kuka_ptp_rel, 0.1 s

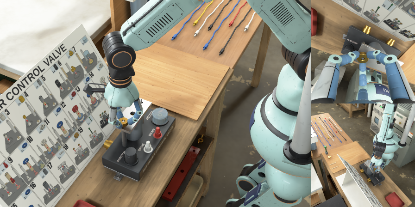R joints -39 31 95 -4 50 137, 405 337 162, 0 1 -100, -8 -100 -1, 21, tips 0 -18 147, 15 9 146, -17 9 146. Torso joints 309. Base. Camera -49 1047 1067, 31 -63 -71, -89 -45 1

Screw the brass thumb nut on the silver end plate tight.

PTP_REL {A1 0.05, A2 0.14, A3 -0.24, A4 0.11, A5 0.25, A6 10.16}
GRIP(6.1)
SET_thumb({thumb_x 0.0, thumb_y 1.0, thumb_z -0.5})
